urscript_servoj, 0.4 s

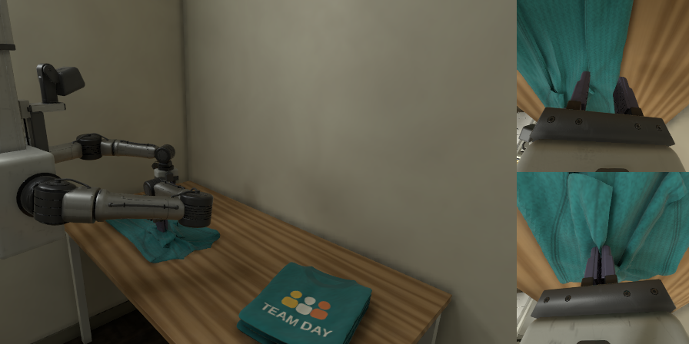R joints 80 41 -93 120 73 -85 -10, 447 -146 62, 10 0 -99, 99 -1 10, 3. L joints 92 12 -96 70 94 -86 -52, 613 22 132, 0 0 -100, 94 -34 0, 40. Torso joints 210. Base. Camera -346 -1194 690, 77 57 -29, 60 -80 3
servoj([1.3968, 0.7206, -1.6151, 2.0892, 1.2776, -1.4808, -0.1706]) # right
rq_move(246) # right
servoj([1.6088, 0.2043, -1.6764, 1.2167, 1.6393, -1.4931, -0.9126]) # left
rq_move(147) # left
set_torso([0.210])
set_base([0.000, 0.000, 0.0000])

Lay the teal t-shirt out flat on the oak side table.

servoj([1.3966, 0.7219, -1.6171, 2.0968, 1.2635, -1.4799, -0.1631]) # right
rq_move(255) # right
servoj([1.5878, 0.1691, -1.6819, 1.1988, 1.6156, -1.4699, -0.8789]) # left
rq_move(255) # left
